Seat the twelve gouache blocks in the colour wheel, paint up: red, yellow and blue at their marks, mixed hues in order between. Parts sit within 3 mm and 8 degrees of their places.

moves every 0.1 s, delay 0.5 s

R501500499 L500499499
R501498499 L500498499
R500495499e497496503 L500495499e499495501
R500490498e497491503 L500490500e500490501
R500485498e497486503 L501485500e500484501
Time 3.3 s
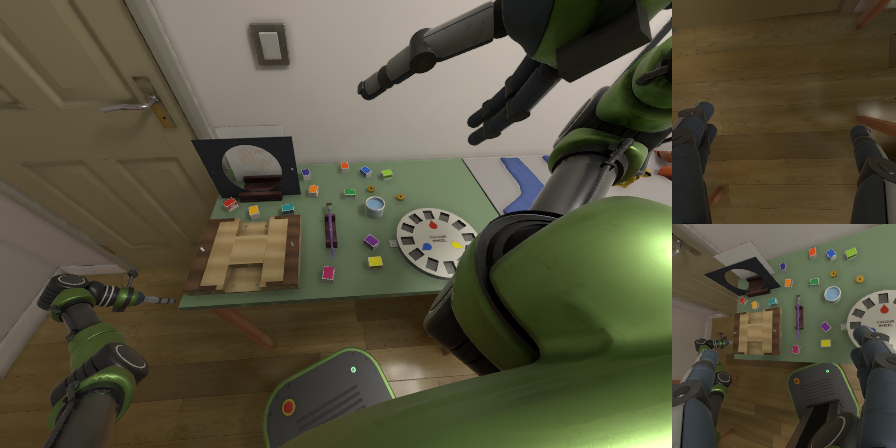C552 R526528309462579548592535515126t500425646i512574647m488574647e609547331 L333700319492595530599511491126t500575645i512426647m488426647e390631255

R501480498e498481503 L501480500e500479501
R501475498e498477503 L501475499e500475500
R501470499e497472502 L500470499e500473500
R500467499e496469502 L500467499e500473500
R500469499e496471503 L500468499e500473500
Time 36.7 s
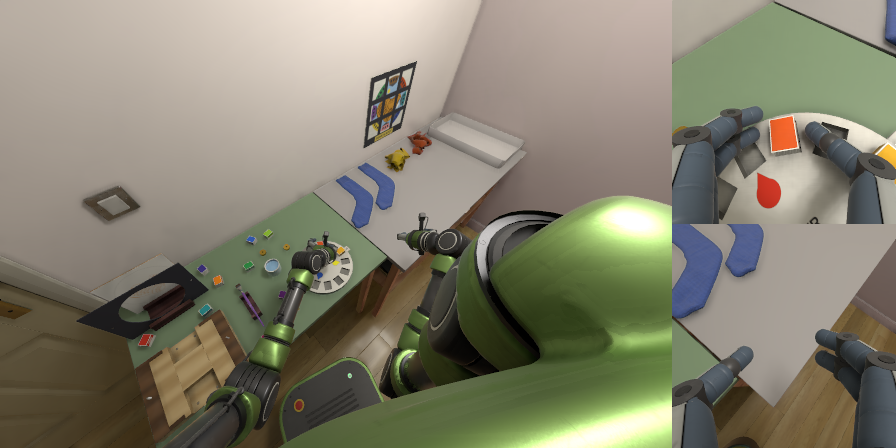C552 R573667366521570568598481489060t500461645i512538647m488538647e541658257 L484698376482562576597526501048t500532645i512469646m488467647e454652250

Lt500497500
hold
hold
L500498499
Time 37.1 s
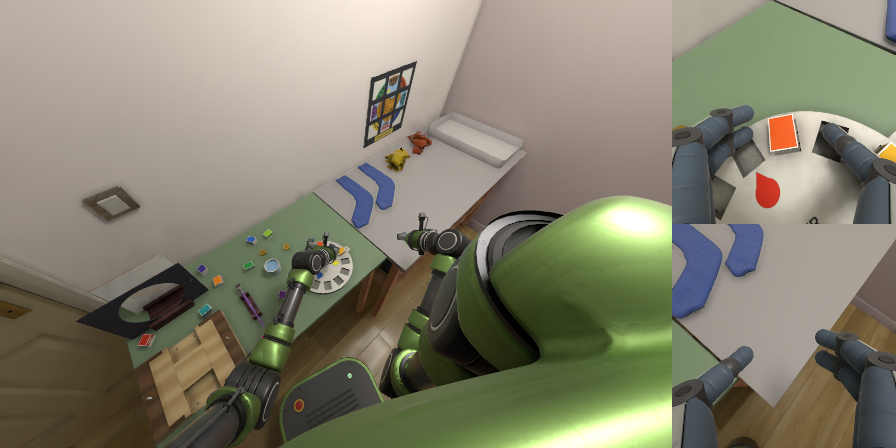C552 R573667366521571568598481489060t500461645i512538647m488538647e541658256 L485699376482563576596526501064t500544645i512463647m488462646e454652250

L500495499t500499500
L500491499
L494488500500498500500
L485487503500494500500
L471489507500489499500
L457492512500483498500
L446495515501479498500
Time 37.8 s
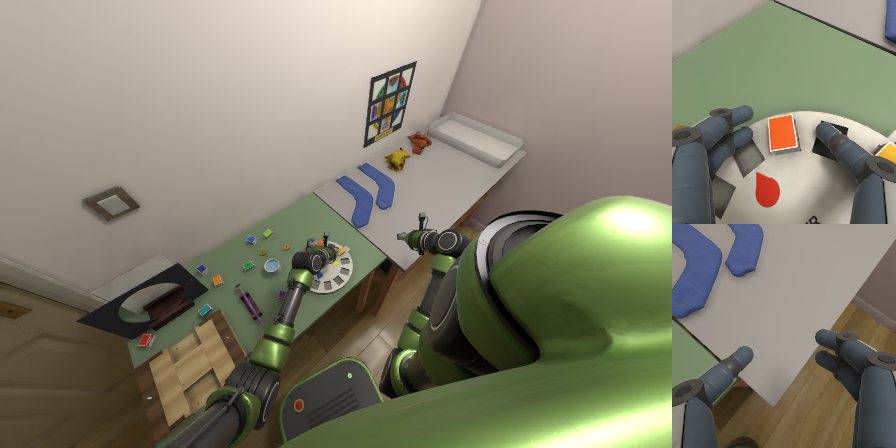C552 R573667366521571568598481489060t500461645i512538647m488538647e541658257 L485699376482563576596526501061t500540645i512462647m488462646e454652250

L440497517501477498500
L439498517501476499500
L439498517501476499500
L439498517501476499500
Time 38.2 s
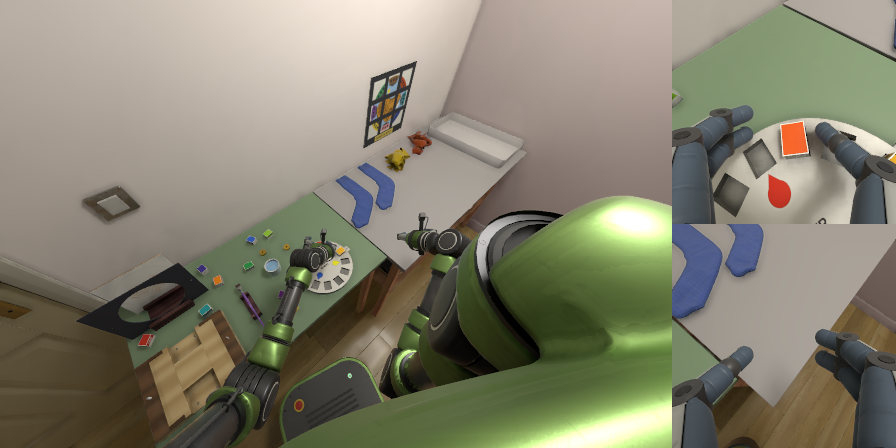C552 R573667366521570568598481489060t500461645i512538647m488538647e540658257 L479695377477563574596526508060t500540645i512462647m488462646e453652251

L439499517501476499500
L440499517502476499500
L442499517502477499500
L449498515502480499500
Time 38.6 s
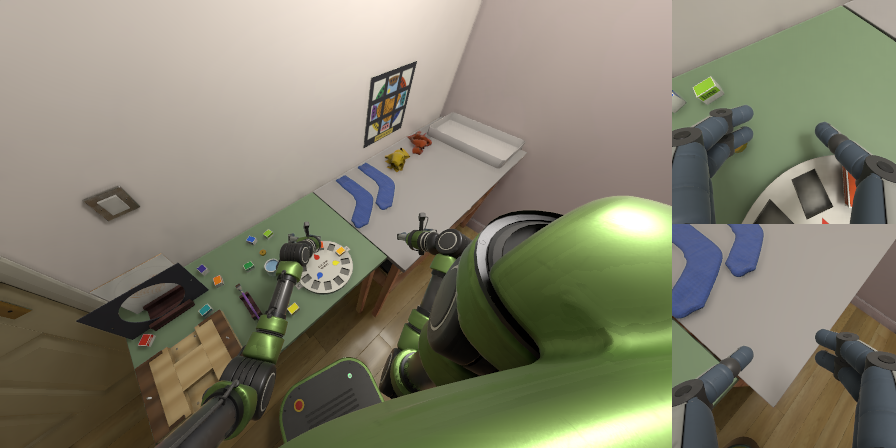C552 R573667366521571568598481489060t500461645i512538647m488538647e541658257 L460694383460563567592524532060t500539645i512462647m488462646e451650256

L459498511501484499500
L472498507501489500500
L485499503500494500500
hold
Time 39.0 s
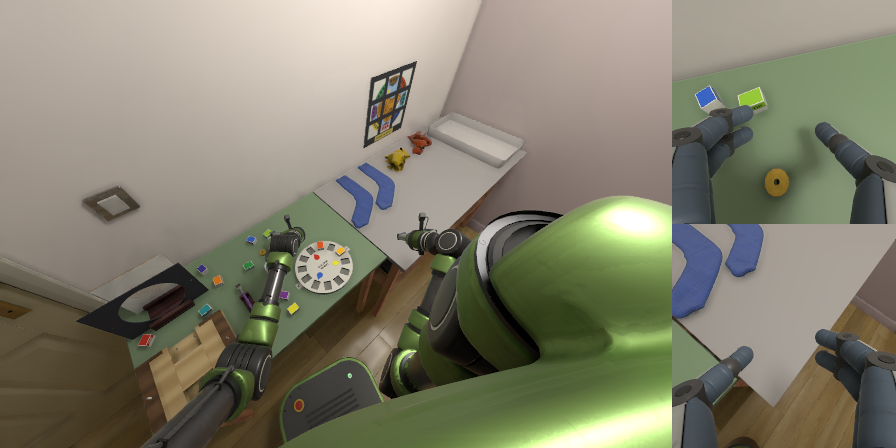C552 R573667366521570568598481489060t500461645i512538647m488538647e541658257 L442694388446563556582522553060t500539645i512462647m488462646e449647261

hold
hold
hold
L500507498t500492500i500508500m500508500
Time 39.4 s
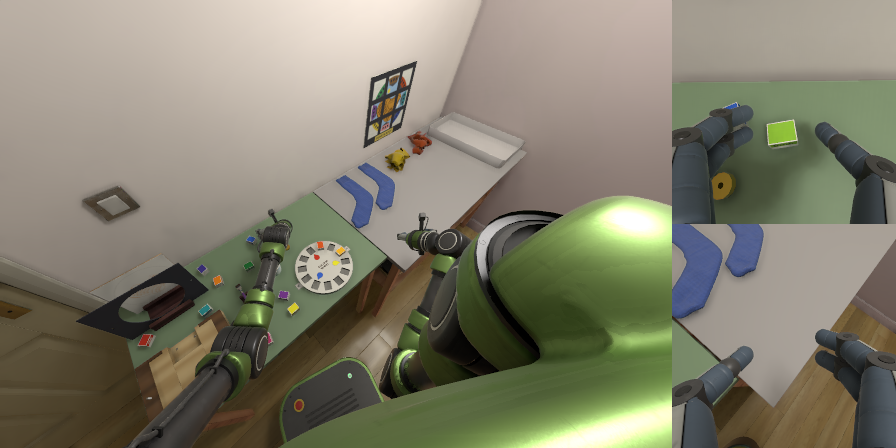C552 R573667366521571568598481489060t500461645i512538647m488538647e541658256 L427694392436563545569521569060t500539645i512462647m488462646e447642270

L500514498t500488500i500512500m500512500
L500517498t500488500i500512500m500512500
L500514499t500495500i500503500m500503500
L500509499t500496499i500503499m500503499
Lt500497500i500503500m500503500
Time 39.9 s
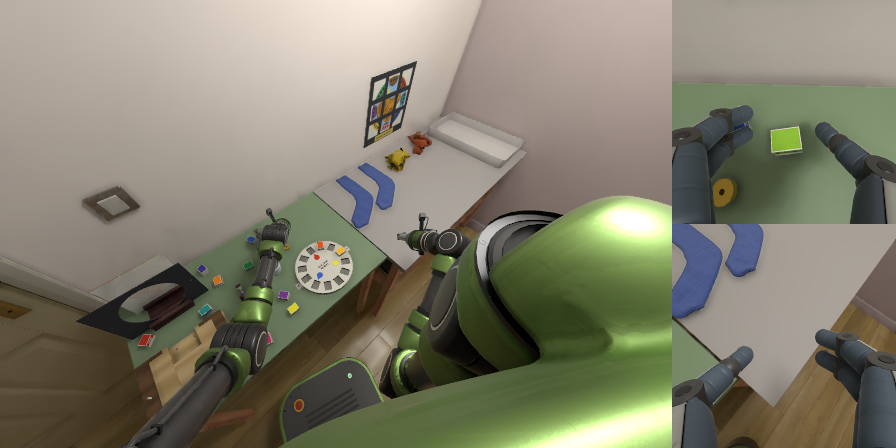C552 R573667366521571568598481489060t500461645i512538647m488538647e541658256 L426694393436563544568521570060t500539645i512463647m488462646e447642270

L500502499t500496500i500505500m500505500
hold
Lt500498500i500502500m500501500
Lt500495498i500503499m500503499
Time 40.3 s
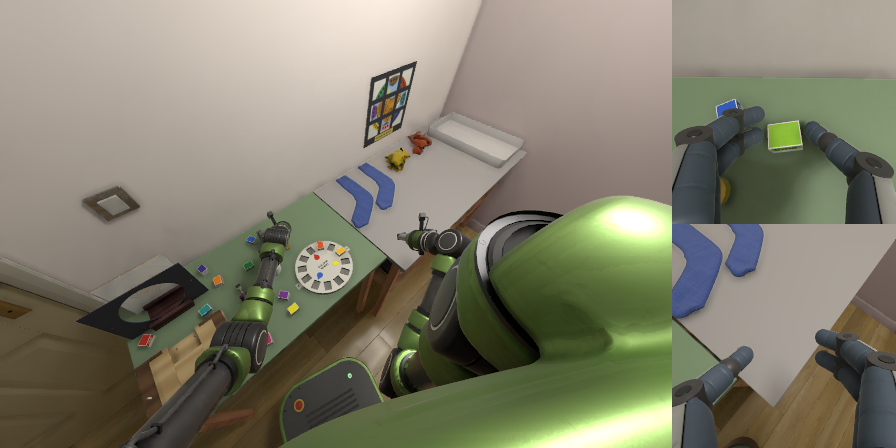C552 R573667366521571568598481489060t500461645i512538647m488538647e541658256 L426699392436563544568521570038t500528646i512473647m488473647e447641271

hold
Lt500495499i500503499m500505499
L500496498
L500491498
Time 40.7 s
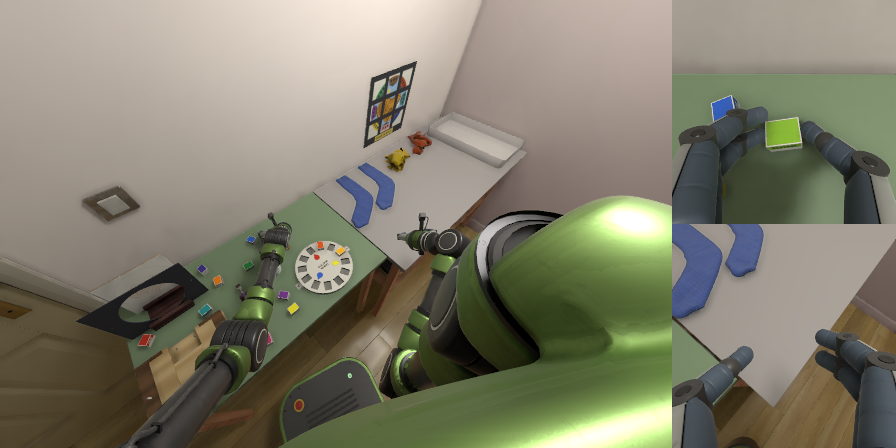C552 R573667366521570568598481489060t500461645i512538647m488538647e541658256 L426700393436563544568521570031t500524645i512477646m488476647e447641272

L502485497500501500500i500501500m500506499
L507479494500503500500i500501500
L517478489500508500500
L529481482500513500500m500505499
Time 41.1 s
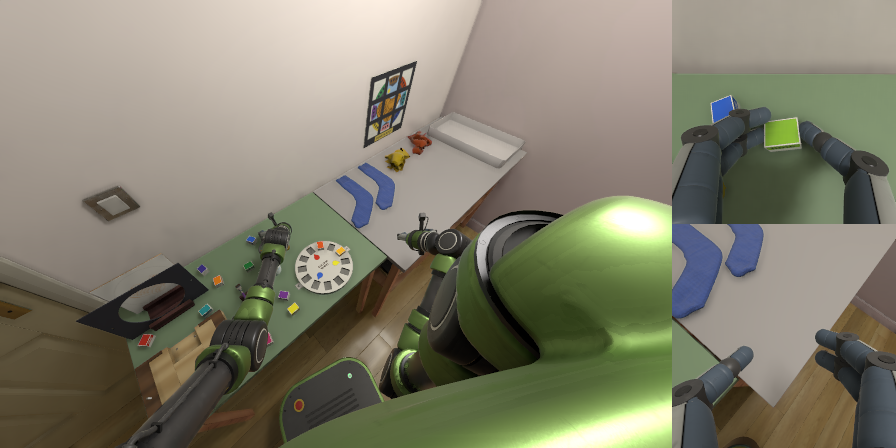C552 R573667366521571568598481489060t500461645i512538647m488538647e541658256 L426700393436563544568521570027t500522645i512480646m488476646e447641272

L539487476500518500500t500498499
L547493471500521500500t500498500i500499501m500504499
L550497469500522501500
L552499468501523501500t500498500m500505499
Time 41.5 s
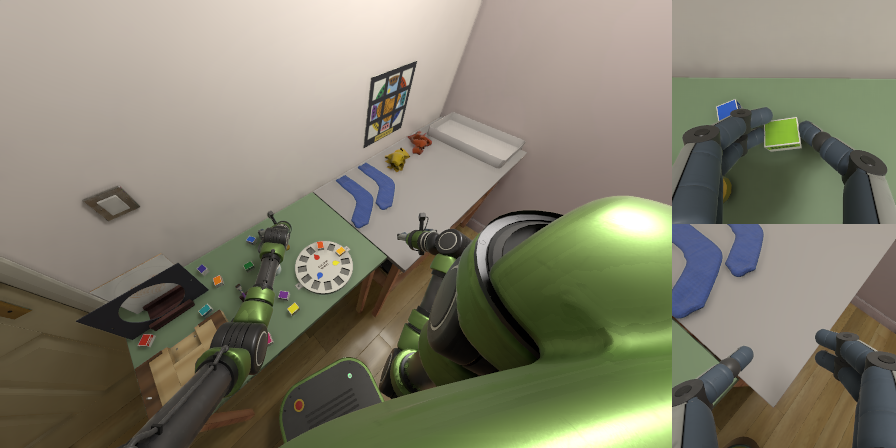C552 R573667366521571568598481489060t500461645i512538647m488538647e541658256 L427696392437563545570521569027t500522645i512481645m488476647e447643268

L552499469500524500500m500504499
L552499469500524500500t500499500i500499500m500503499
L552499469500524500500
L552500469500524500500t500499500
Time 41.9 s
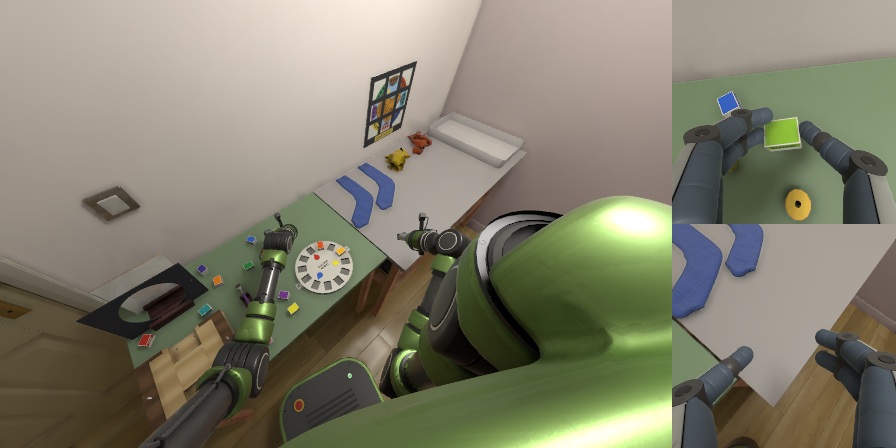C552 R573667366521571568598481489060t500461645i512538647m488538647e541658256 L440692385447563556582521554027t500522645i512481646m488476647e448650256

L552500469500524500500i500499500m500502500
L552499469500524500500t500499500
L552499469500524500500i500499500
L552499469500524500500
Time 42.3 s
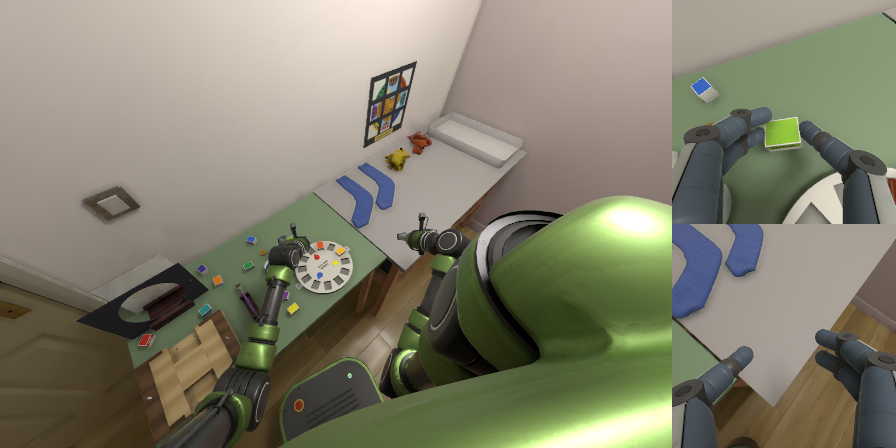C552 R573667366521571568598481489060t500461645i512538647m488538647e541658257 L458692375463563568593522530028t500523646i512480646m488476647e449654245

L551500469500523500500
L552499470500523500500
L551501470500523500500
L550501472500523500500m500501499
